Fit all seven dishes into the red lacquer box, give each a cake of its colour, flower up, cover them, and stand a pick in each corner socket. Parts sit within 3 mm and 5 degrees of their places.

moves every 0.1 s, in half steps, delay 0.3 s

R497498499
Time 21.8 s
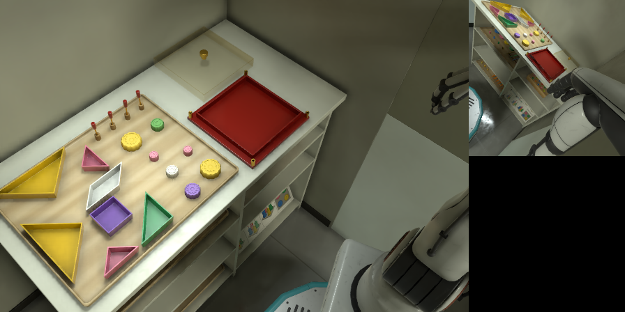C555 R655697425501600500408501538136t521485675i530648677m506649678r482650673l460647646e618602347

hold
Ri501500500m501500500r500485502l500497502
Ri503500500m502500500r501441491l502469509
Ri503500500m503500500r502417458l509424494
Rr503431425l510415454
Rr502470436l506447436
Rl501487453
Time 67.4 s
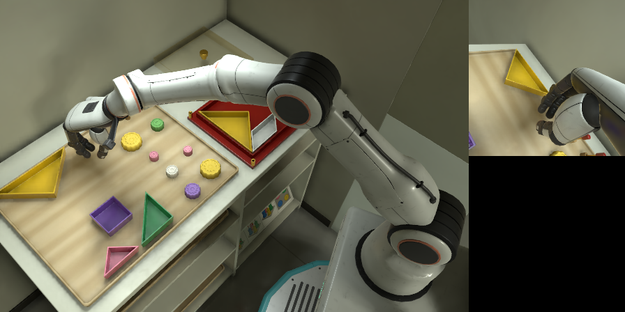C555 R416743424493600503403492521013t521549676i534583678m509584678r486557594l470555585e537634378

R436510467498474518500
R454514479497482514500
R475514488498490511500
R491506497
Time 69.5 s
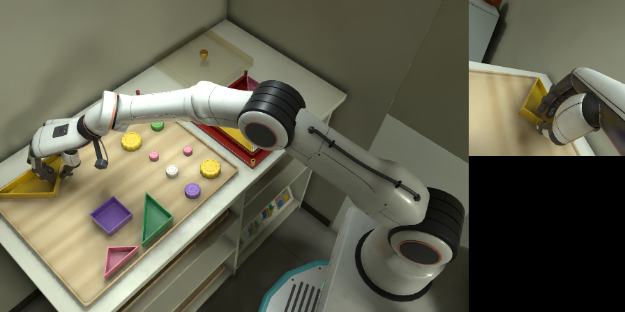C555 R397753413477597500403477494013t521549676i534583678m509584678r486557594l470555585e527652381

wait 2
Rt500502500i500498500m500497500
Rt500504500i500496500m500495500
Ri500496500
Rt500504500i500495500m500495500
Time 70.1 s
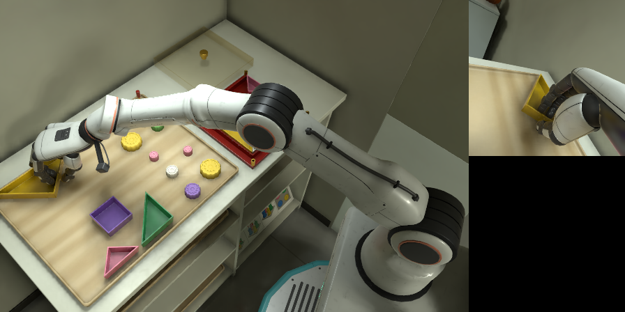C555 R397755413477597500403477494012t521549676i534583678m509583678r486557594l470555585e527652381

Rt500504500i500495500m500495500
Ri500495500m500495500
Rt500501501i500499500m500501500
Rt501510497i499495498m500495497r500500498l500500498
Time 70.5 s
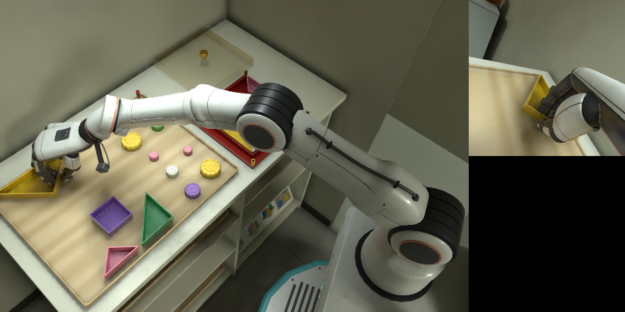C555 R396755413477597500403477494002t521554676i534577678m509577678r486557594l470555585e527652381

Rt502521492i497490496m499490494r500500496l501500496
Rt504529487i496486494m499485492r500500496
Rr500500496l501501496
R503492501t504528488i497485494m499485493r500500496l501501496
R503474501r500500496
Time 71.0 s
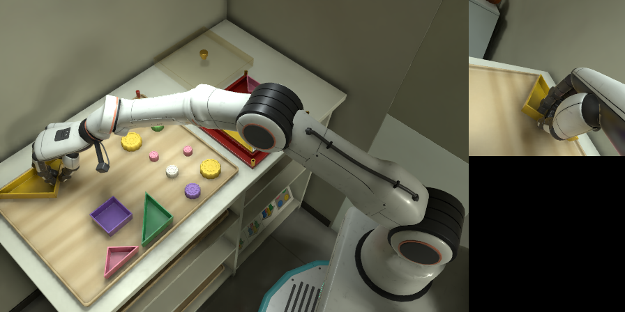C555 R397755413477597500403477494000t521557676i533576678m509576678r486557591l470555582e527652381

R506452501t503528488r500501496l500501497
R524438510r500501496l500501497
R550438519499500503500
R575456531m498485492r499501497l500501497
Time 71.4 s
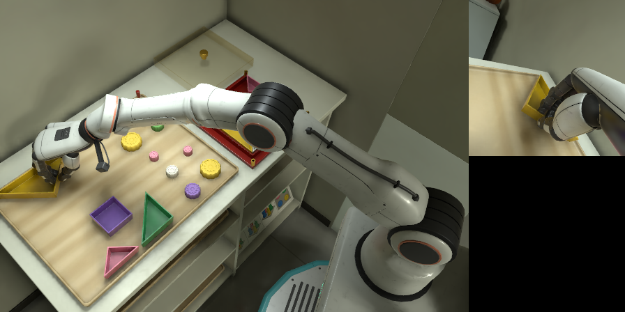C555 R397752413477597500403477494000t522557676i534575678m509575678r486557586l471556577e528650381

R592474538499500503500
R600490543499500503500r499502498l500501498
R602496541497500502500
R602498541497498502500
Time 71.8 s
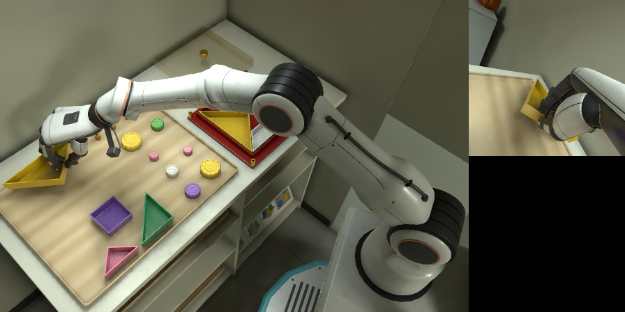C555 R408741418475597501403475494000t521557676i534576678m509575678r486558582l470558574e538635382

R601498544r500502498l500501499
R601500544498500501500
R601500544498500501500
R598498546498500501500
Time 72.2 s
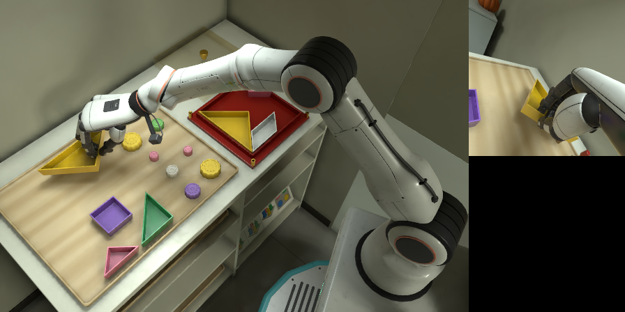C555 R430740428472596500404472494000t521557676i534576678m509575678r486559581l469559573e549626386

R599498548499500503500
R599500548498498504500
R597500549
R595498553498500501500
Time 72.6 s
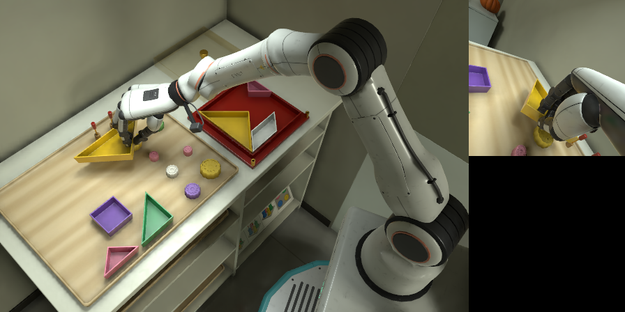C555 R451740438470595500405470495000t521557676i534576678m509576678r486561579l469560572e559621390

R595498553499500503500
R594500554498500504500
R593500557
R593500560498500501500
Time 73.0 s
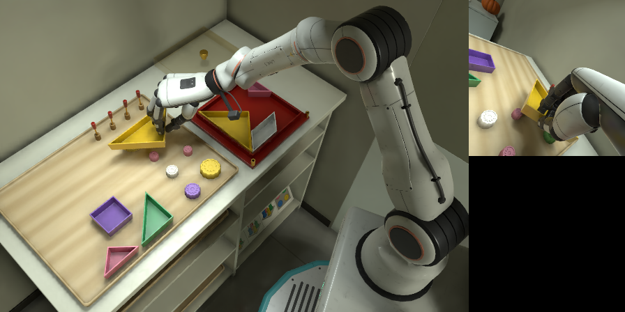C555 R469740448467595500406467495000t521557676i534576678m509576678r486561579l469560572e566619394

R591498561498500504500
R588500563
R587498566499500503500
R589498565499500503500
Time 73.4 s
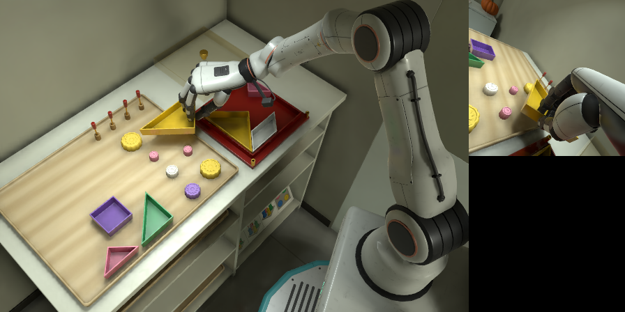C555 R491740462465593500407465495000t521557676i534576678m509576678r486561579l469560572e577621402

R589500565499500503500
R584504561499500503500
R577508558499500503500
R561512545499500503500
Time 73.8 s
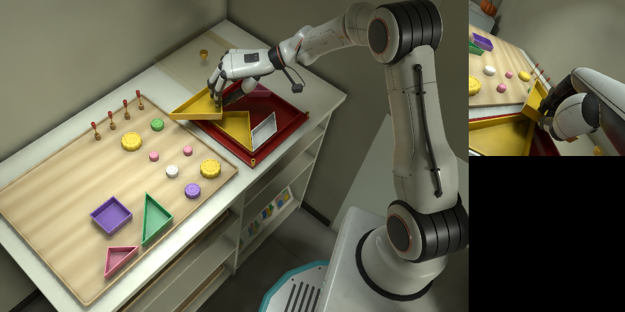C555 R508740475462593499408462495000t521557676i534576678m509576678r486561579l469560572e584624408

R539516529
R518510512
R506502501
hold
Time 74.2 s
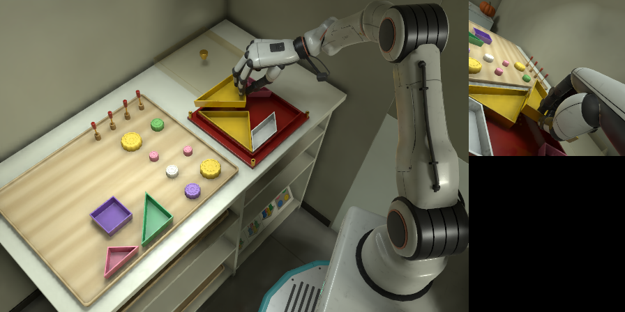C555 R525743488460592499409460495000t521557676i534575678m509576678r486561579l469560572e592633417

hold
R501496497501500502500
hold
R499502498
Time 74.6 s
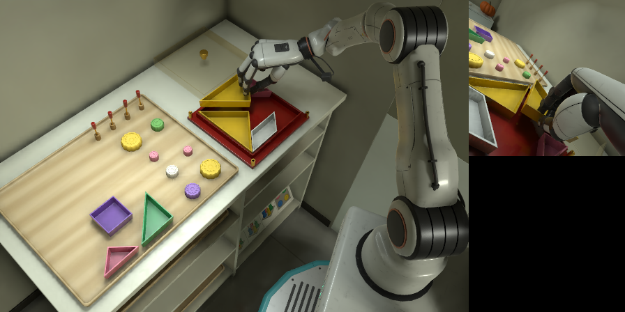C555 R526744489460592499408460495000t521557676i534576678m509576678r486561579l469560572e592633417

R498514497503500501500
R497524495
R498524497
R499522498
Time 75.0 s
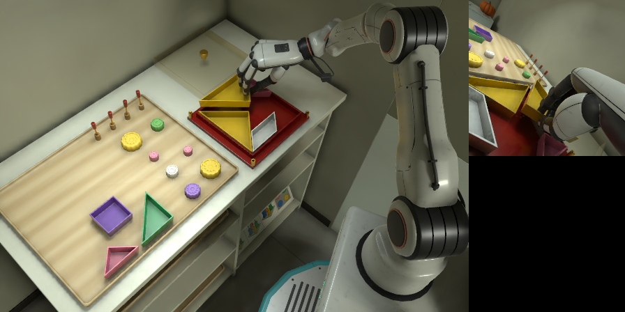C555 R526746489460592500409460495000t521557676i534576678m509576678r486561579l469560572e592634418

R501520497
R501516497
R502512499
R501508497
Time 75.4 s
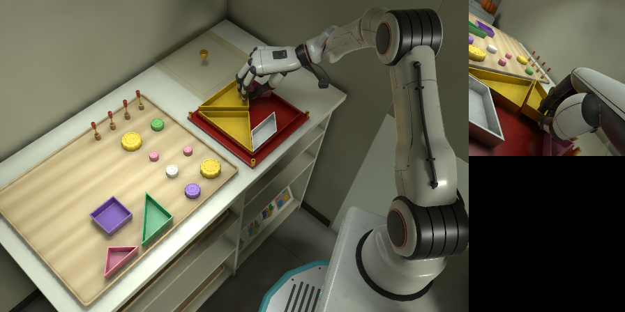C555 R525751489460592500409460495000t521557676i534576678m509576678r486561579l469560572e592636419

hold
hold
hold
R502496499
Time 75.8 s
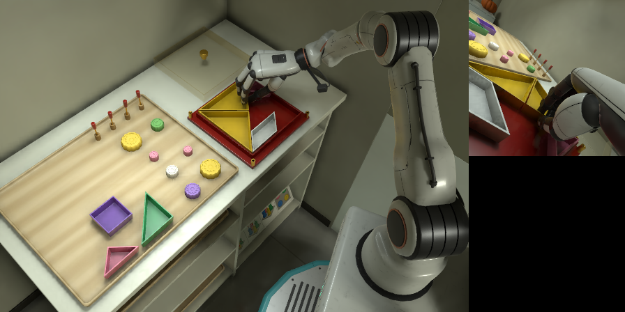C555 R525754489460592500409460495000t521557676i534576678m509576678r486561579l469560572e592638421

hold
R501496497t503527489m499484491
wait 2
R501496497
hold
R501498497500500500500t502521492i497488495m498488494
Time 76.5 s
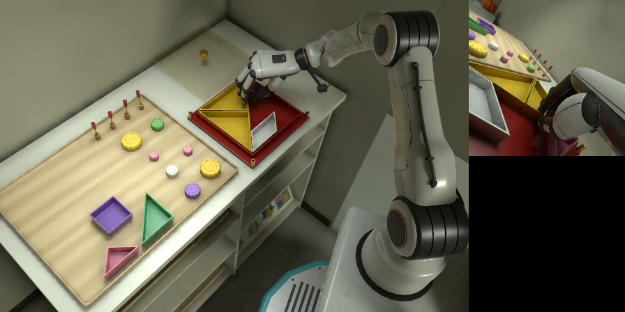C555 R525754489460592500409460495000t522557676i534576678m510575678r486561579l469560572e592638421

Rt501507498i499496499m499496498
Rt500499500i500501500m500501500
Rt500499500i500501500m500501500
Rt500499500i500502500m500501500
Rt500498499i500502499m500502499
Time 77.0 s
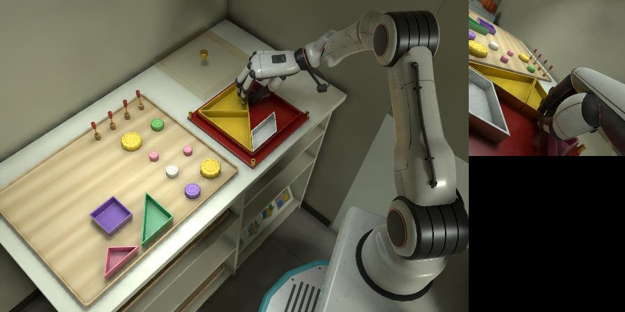C555 R525754489460592500408460495001t522555676i534577679m511577679r486561579l469560572e592638420

Rt500495500i500507500m500507499r500499502l500499502
Rt499493500i500505500m499507499r500496505
Rt500496501m499504500r500497509l501497507
Rt500499501r500499506l501498504
R501494497t500501500r500500504l501498508
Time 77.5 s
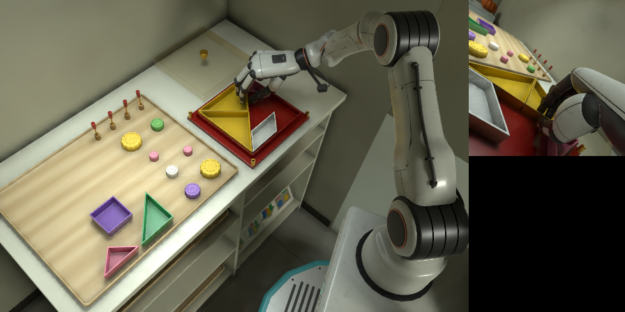C555 R525754489460592500408460495009t522551676i534582678m511582678r486560580l468559573e592638420

R501476497t500501500m499500500r500500503
R496456491501502497500l501499506
R480450468499510488500r500500503
R461458444499518481500r500500503
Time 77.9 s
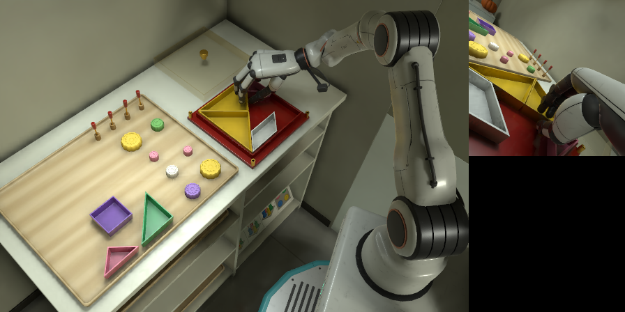C555 R525752489460592500409460495013t521549677i534583678m509584678r486557589l469556582e592637420

R452474431500522476500r500500503
R453486428499524474500
R453494428497524475500
R451494427496524476500
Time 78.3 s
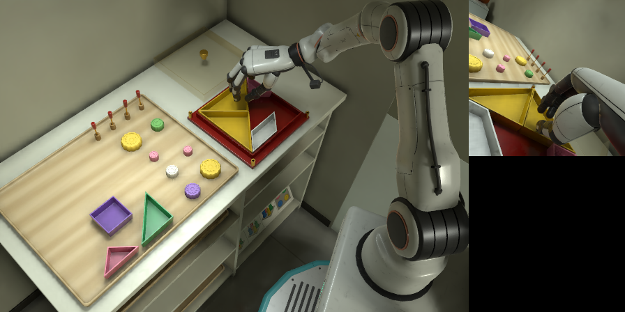C555 R519744479472596503404472506013t521550677i534583678m509584678r486557593l470555585e587621406

R448496424495524475500
R449496426494524477500
R454496434495522482500
R460496442494520485500
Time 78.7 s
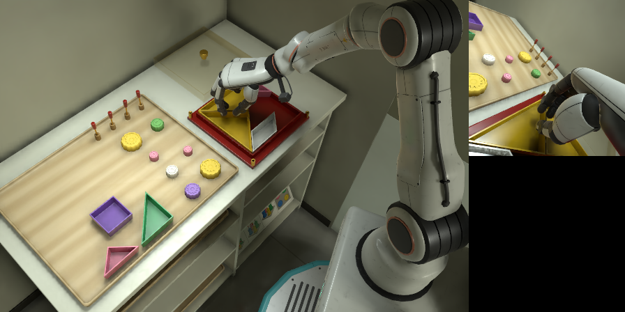C555 R510743466488599504403488523013t521550677i534583678m509584678r486557594l470555585e582613394

R464498447494518485500
R467498452495516489500
R470496457494514492500
R473496458494514492500
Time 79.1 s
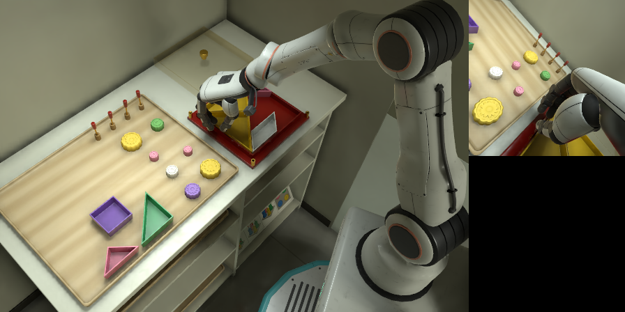C555 R500743450504600499409504541013t521550677i534583678m509584678r486557594l470555585e575608381

R470498457496516491500
R470500457494516492500
R471498455495516493500
R471498455495516493500
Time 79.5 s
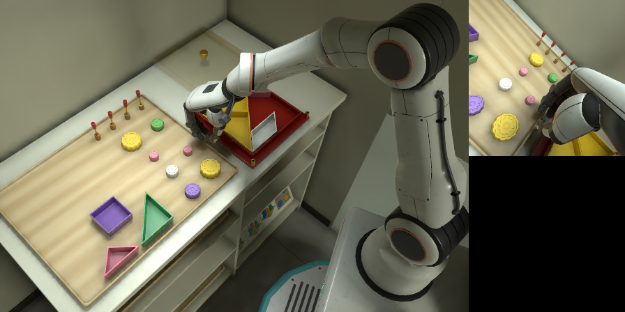C555 R494743441510599495415512551013t521550677i534583678m509584678r486557594l470555585e572607376

R469498451495518493500
R465498446495522493500
R462498441494522495500
R456498433495524496500
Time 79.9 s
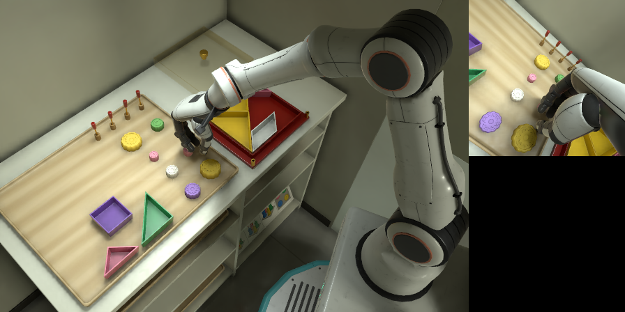C555 R488743432514599490421517559013t521550677i534583678m509584678r486557594l470555585e570607373

R451500422496528498500
R446498416500532500500
R448498414501532502500
R448498414505530504500
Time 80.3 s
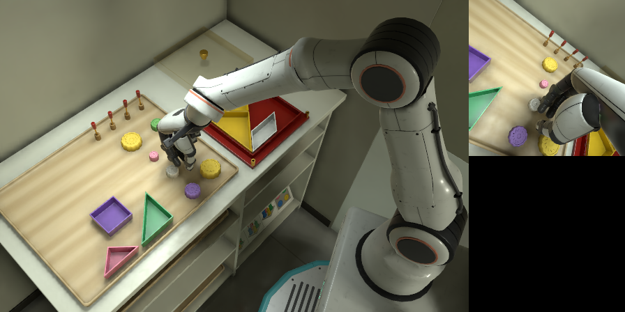C555 R477743416514598483436522573013t521550677i534583678m509584678r486557594l470555585e564607367

R450498413509530506500
R448498412512530506500
R448498412515530507500
R448500412516530506500
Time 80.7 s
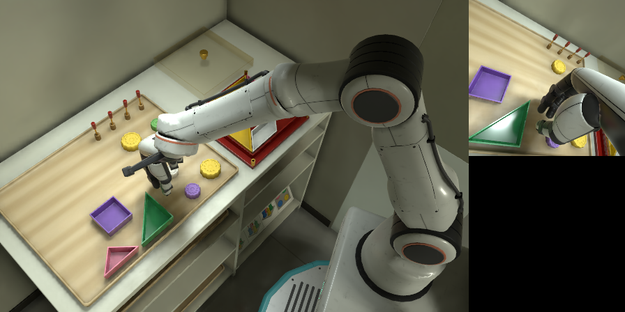C555 R467743399509598483452519586013t521550677i534583678m509584678r486557594l470555585e559608361

R450502413516530506500
R451504415515530504500
R450506418514528503500
R460512433511522502500
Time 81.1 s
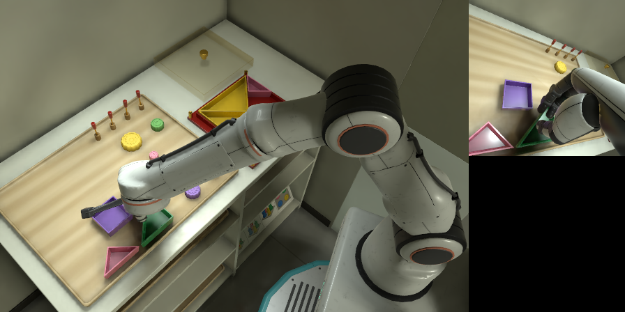C555 R453743378500600496475504597013t521550677i534583678m509584678r486557594l470555585e548614347

R474520455508516502500
R488516479503508501500
R498506494
R503498501498500501500
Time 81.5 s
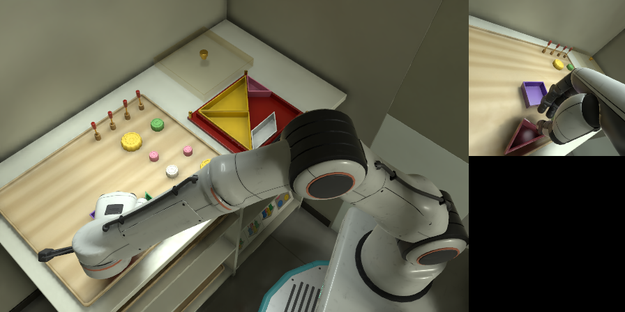C555 R444745363498600506493494600013t521550677i534583678m509584678r486557594l470555585e537624338

hold
hold
R502510503
R502528506499500498500
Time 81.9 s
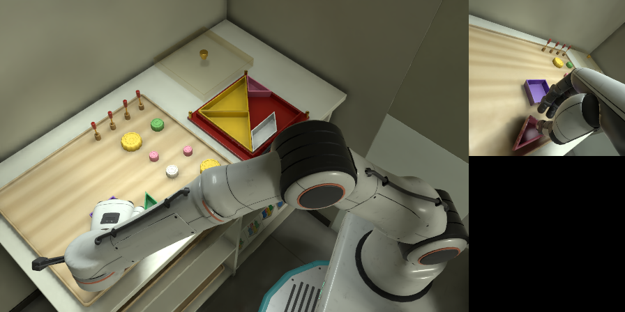C555 R444746362498600506494494600013t521550677i534583678m509584678r486557594l470555585e536625337

R502538506
R502534503
R504522502
hold
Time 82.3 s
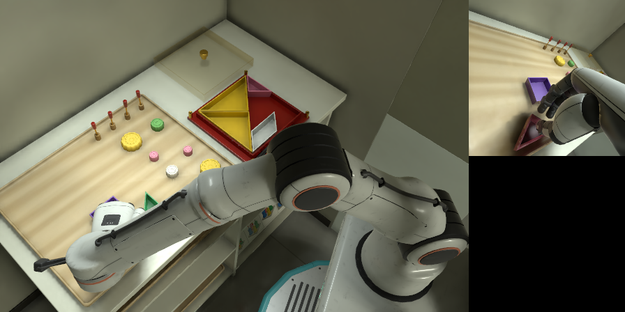C555 R443752363499600505494494600013t521550677i534583678m509584678r486557594l470555585e534628337

R503498501
hold
hold
hold
